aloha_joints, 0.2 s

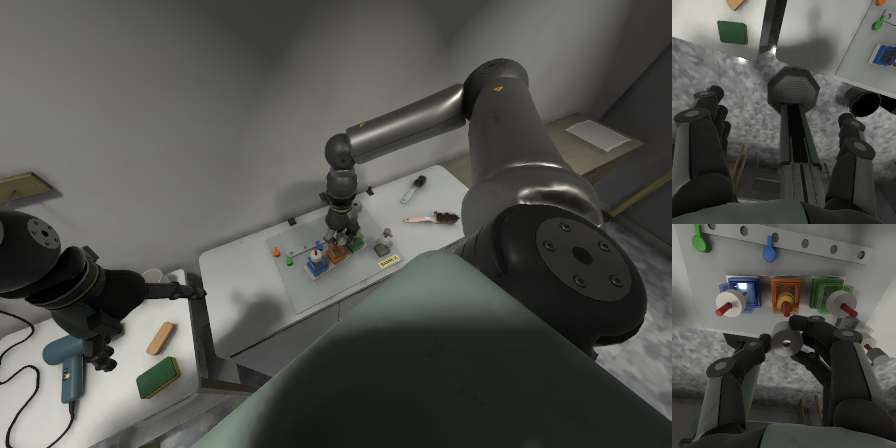R joints 98 60 -122 116 -65 -7 -128, 425 -319 177, -1 0 -100, 4 -100 0, 30, tips 0 -22 145, 23 14 144, 0 26 147, -23 14 145. L joints 122 33 -107 131 -73 20 -83, 391 124 381, 0 0 -100, 0 -100 0, 126, tips 0 76 145, 23 -74 147, 0 -74 147, -23 -74 147. Torso joints 883. Base. Head -39 53. Camera 113 -48 802, 46 -38 -80, -63 -78 0
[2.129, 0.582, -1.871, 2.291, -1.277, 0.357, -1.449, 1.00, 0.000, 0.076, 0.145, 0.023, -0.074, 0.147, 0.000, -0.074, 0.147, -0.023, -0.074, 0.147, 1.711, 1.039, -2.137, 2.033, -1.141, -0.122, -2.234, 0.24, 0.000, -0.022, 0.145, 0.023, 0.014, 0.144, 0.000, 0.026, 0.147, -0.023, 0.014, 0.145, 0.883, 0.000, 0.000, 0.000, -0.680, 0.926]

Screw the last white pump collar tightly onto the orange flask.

[2.129, 0.582, -1.871, 2.290, -1.277, 0.357, -1.449, 1.00, 0.000, 0.076, 0.145, 0.023, -0.074, 0.147, 0.000, -0.074, 0.147, -0.023, -0.074, 0.147, 1.708, 1.035, -2.136, 2.025, -1.138, -0.121, -2.237, 0.13, 0.000, -0.010, 0.141, 0.023, 0.013, 0.144, 0.000, 0.008, 0.142, -0.023, 0.013, 0.144, 0.883, 0.000, 0.000, 0.000, -0.679, 0.926]
